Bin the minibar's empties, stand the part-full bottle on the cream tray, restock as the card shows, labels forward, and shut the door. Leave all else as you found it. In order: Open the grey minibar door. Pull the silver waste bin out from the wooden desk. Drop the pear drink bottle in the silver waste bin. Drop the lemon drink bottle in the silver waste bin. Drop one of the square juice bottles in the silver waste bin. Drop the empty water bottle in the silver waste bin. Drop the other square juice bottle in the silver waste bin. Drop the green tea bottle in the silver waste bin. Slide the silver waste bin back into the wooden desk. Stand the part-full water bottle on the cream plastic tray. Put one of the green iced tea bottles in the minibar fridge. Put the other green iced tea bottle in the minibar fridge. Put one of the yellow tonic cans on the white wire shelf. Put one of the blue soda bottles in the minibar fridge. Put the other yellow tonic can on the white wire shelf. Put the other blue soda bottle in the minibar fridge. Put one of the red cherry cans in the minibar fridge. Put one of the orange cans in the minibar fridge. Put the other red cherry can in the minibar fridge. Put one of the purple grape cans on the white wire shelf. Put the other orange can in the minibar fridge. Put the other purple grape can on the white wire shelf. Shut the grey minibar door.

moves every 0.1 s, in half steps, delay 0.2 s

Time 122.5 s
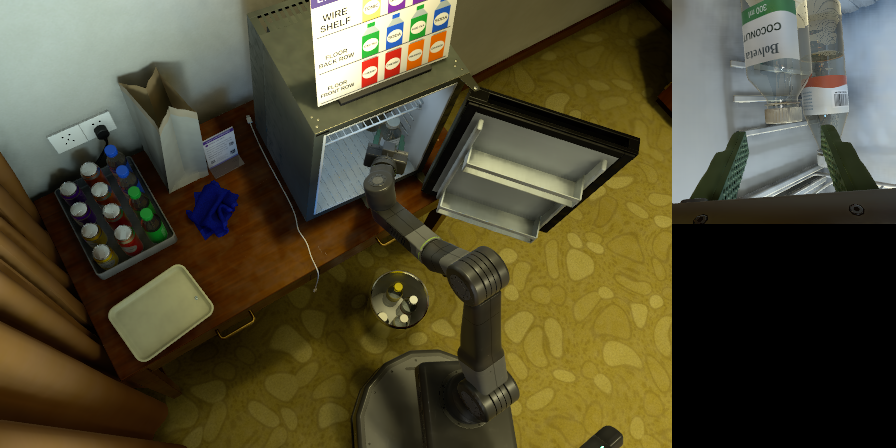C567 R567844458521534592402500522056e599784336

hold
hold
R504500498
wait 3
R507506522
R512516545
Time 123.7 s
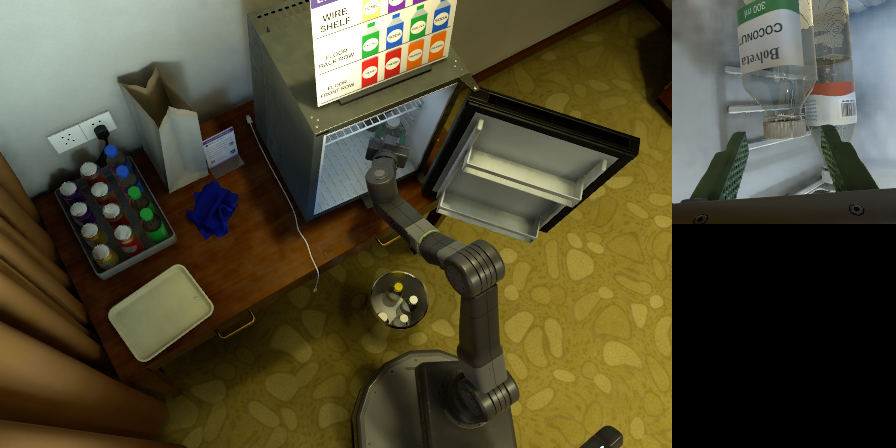C567 R569848468521534592403500522056e598789344

R507506522
hold
hold
hold
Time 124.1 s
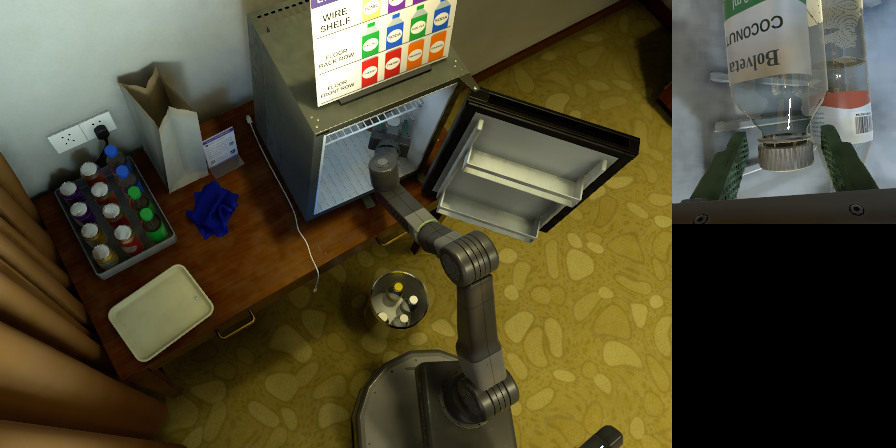C567 R571851475521534592403500522056e598793349

R501498498500500500476
hold
hold
hold
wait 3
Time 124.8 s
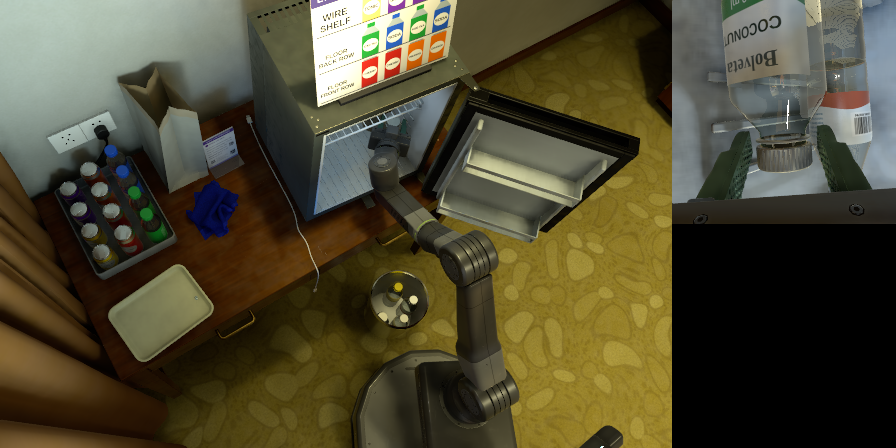C567 R571851475521534592403500522037e597793349

hold
R501490488
R497482476
R498484450
R501494425
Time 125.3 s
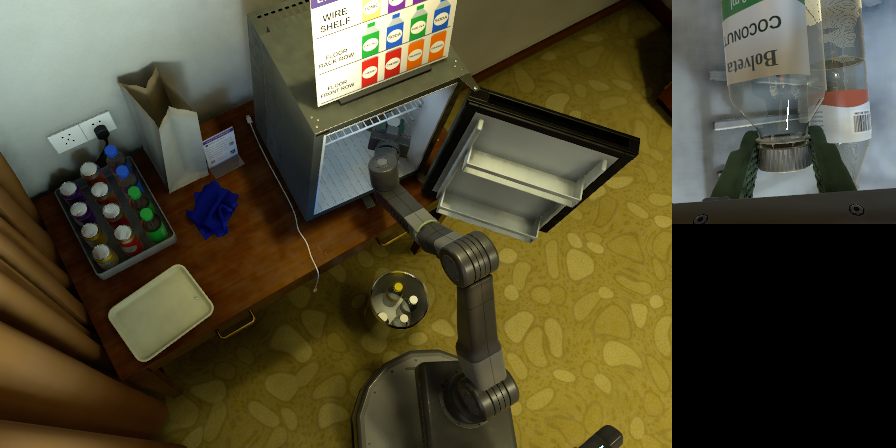C567 R570849473521534592402500522037e598791347

R509496404
R514498393
R518502388
R524508390500504500500
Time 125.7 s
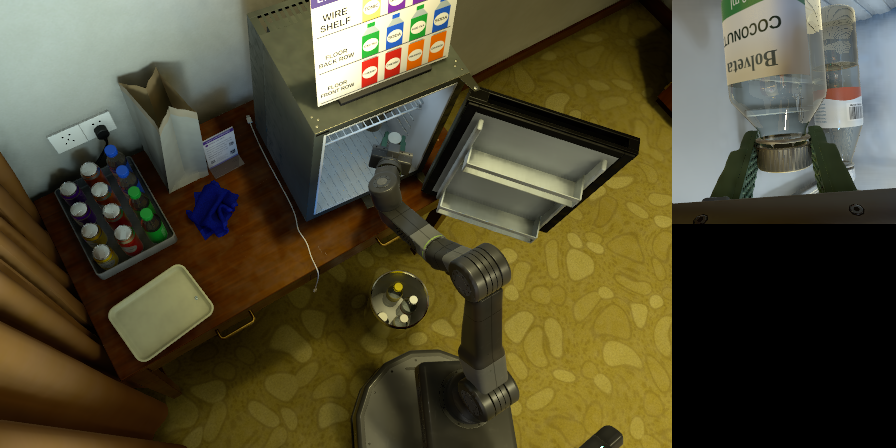C567 R571848453521534592402500522037e601782334

R536524410499514502500
R550540435499522502500
R548554463500522500500
R540556482500520500500
